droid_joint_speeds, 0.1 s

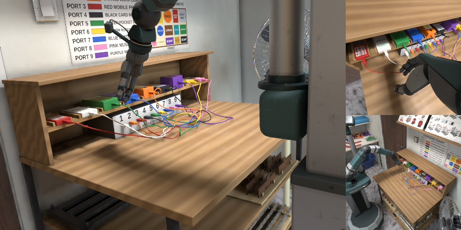R joints -90 43 82 31 63, 21 666 964, -54 8 -84, 71 58 -40, 39, tips 15 20 125, 23 74 125, 6 74 125. Torso joints 645. Base. Camera -566 7 1117, 75 61 -25, 61 -79 -8

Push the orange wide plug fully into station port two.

done
